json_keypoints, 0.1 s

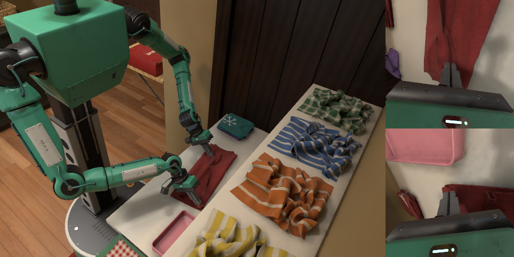R 556 81 809, 61 9 -79, -78 -10 -61, 3. L 439 339 812, 61 9 -79, -78 -10 -62, 2. Base. Camera 950 -490 1812, -45 60 -66, 78 62 3
{"right": {"points": [483.4, 71.1, 903.8, 565.5, 82.5, 816.2, 547.5, 80.3, 802.0]}, "left": {"points": [365.4, 327.8, 907.0, 429.9, 337.8, 805.6, 447.2, 340.1, 819.3]}, "base": [0.0, 0.0, 0.000]}

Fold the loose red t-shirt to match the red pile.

{"right": {"points": [482.3, 71.3, 902.4, 569.1, 82.7, 818.6, 542.6, 79.1, 797.6]}, "left": {"points": [359.2, 327.2, 905.8, 418.9, 336.7, 800.8, 445.7, 340.2, 821.9]}}
